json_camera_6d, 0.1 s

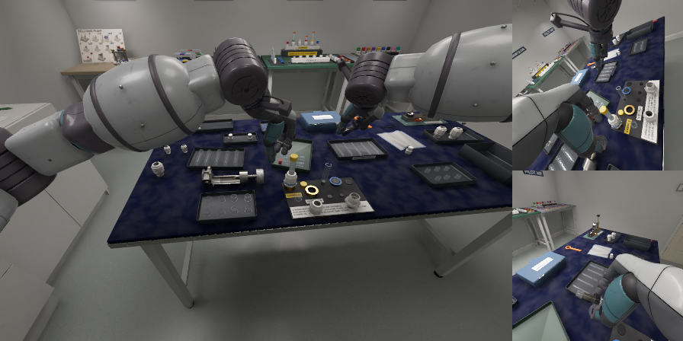R 304 -139 666, -20 41 89, 95 -14 28, 11, tips 21 35 153, 23 78 155, 9 55 79. L 58 -51 550, -1 76 65, -63 50 -60, 31, tips 22 -32 153, 30 -84 155, 6 -83 155. Base. Head -1 40. Camera 505, 0 -76 -65
{"right": {"position": [0.304, -0.139, 0.666], "rotation": [-0.241, -0.901, 0.361, 0.950, -0.143, 0.279], "gripper": 0.011, "thumb": [0.021, 0.035, 0.153], "index": [0.023, 0.078, 0.155], "middle": [0.009, 0.055, 0.079]}, "left": {"position": [0.058, -0.051, 0.550], "rotation": [0.778, 0.412, -0.474, -0.628, 0.499, -0.598], "gripper": 0.031, "thumb": [0.022, -0.032, 0.153], "index": [0.030, -0.084, 0.155], "middle": [0.006, -0.083, 0.155]}, "base": [0.000, 0.000, 0.000], "head": [-0.023, 0.703]}

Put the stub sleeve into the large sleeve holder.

{"right": {"position": [0.298, -0.138, 0.668], "rotation": [-0.413, -0.887, 0.206, 0.837, -0.281, 0.469], "gripper": 0.000, "thumb": [0.024, 0.058, 0.146], "index": [0.027, 0.057, 0.148], "middle": [0.009, 0.055, 0.079]}, "left": {"position": [0.094, -0.043, 0.544], "rotation": [0.664, 0.485, -0.569, -0.748, 0.429, -0.507], "gripper": 0.031, "thumb": [0.022, -0.032, 0.153], "index": [0.030, -0.084, 0.154], "middle": [0.006, -0.084, 0.155]}, "base": [0.000, 0.000, 0.000], "head": [-0.026, 0.704]}
